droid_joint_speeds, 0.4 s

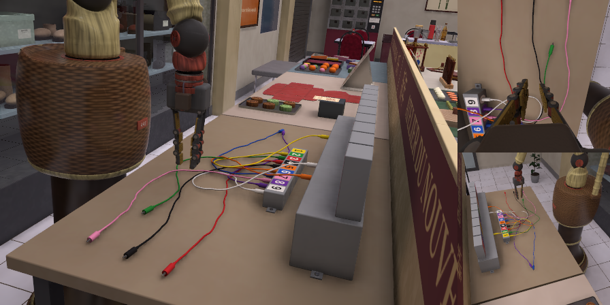R joints 29 18 44 97 3 22 54, 452 -231 117, 1 1 -100, -100 -7 -1, 26. Torso joints 348. Base. Camera 838 -1136 486, -28 90 -34, 94 32 7

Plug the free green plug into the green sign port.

[0.41, 0.20, 0.06, -0.13, 0.00, -0.13, 0.13, 0.80, 0.000, 0.000, 0.000, 0.000]
